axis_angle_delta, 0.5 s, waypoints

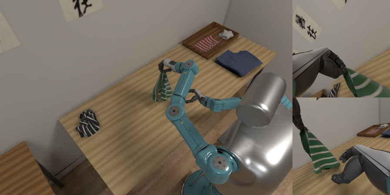R 504 -104 181, 66 55 -50, 64 -77 0, 54, tips 15 12 124, 21 82 125, 4 82 125. L 664 -54 346, 44 10 -89, -87 -19 -45, 0, tips 14 -43 123, 20 -56 125, 4 -54 124. Base. Camera 32 627 1223, 48 -41 -78, -66 -75 -2

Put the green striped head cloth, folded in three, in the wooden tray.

right position: 1.5 3.7 0.4; rotation: 0.15 -0.12 -0.98 16.4; gripper: 4.2; thumb: 0.1 1.1 0.0; index: 0.0 -0.8 0.0; middle: 0.0 -0.4 0.0
left position: 0.0 0.0 0.0; thumb: 0.2 -1.4 -0.6; index: 0.0 1.2 -0.5; middle: 0.0 0.3 -0.1
base: 0.0 0.0 0.0
